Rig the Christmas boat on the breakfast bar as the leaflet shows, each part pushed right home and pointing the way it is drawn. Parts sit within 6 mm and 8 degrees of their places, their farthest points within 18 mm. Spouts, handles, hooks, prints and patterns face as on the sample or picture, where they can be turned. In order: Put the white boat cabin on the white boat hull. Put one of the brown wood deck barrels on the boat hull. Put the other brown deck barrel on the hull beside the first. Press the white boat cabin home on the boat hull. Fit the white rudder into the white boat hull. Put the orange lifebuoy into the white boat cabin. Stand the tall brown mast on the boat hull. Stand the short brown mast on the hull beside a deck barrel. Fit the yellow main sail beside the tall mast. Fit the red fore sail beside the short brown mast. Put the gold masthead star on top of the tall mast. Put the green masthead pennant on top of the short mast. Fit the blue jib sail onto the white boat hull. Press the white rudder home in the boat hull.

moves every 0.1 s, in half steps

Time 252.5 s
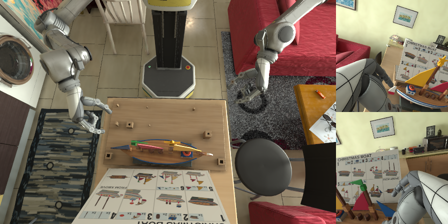C571 R446646295567571480477495403038t512513634i516588635m506547580r489544571e376647402 L563644321428565476468500595025t514478634i516421636m507453580r489456571e649599425

R474520502502508493500 L486504458501510496500i500507500
R465538500502512489500i500495500 L478516435501512496500t501495500i500507500
R464550496501514487500 L472532420501514496500t501496500i500508500m499500501e455502416
R467552498502514489500t500501500 L469542415501516494500t501496500i501508499
R478538501502512491500t500502500 L467548415498516492500t501495500i501508499
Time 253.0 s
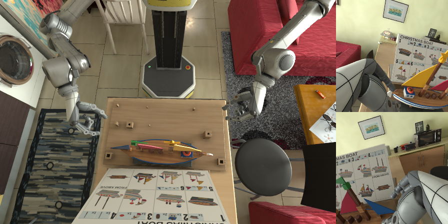C571 R438657294571566474466499406032t513516634i516582635m506547580r489544571e374654408 L557651302428568487482500598011t515471634i517434636m506453580r489456571e640599408

R486522503t500503500 L465552418499516494500t501495500i501506500
R495506503500502498500t500499500 L466556420501516494500t501495500i500504500
Rt500508499i501490499m500500499r500500499 L466558420501514494500t501495500i500505500
Rt500501500i500499500m501500500r500500501 L464558420498514492500t501495500i500505500e365468401
Rt500505500i500497500r500500501 L464558422498514492500t501495500i501505500e353490406
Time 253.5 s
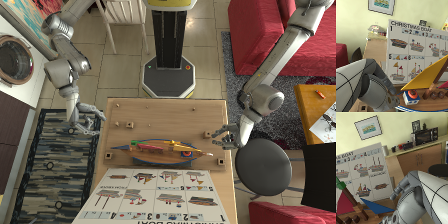C571 R437659294571564473464500407024t514521634i517577635m507547579r489543571e374657410 L549666283430571497496500600000t516463634i517441636m506453580r489456571e615593384

Rt500499501i500505501m500500501 L463556435498514492500t501495500i501504500e378534421
Rt500499500 L463560451501512494500t501495500e416572444
Ri500503500 L471558474501508496500t501495500e450576465
L478548493t501495500e474562480
L486532501t500497499i500505499m500500499e491548490
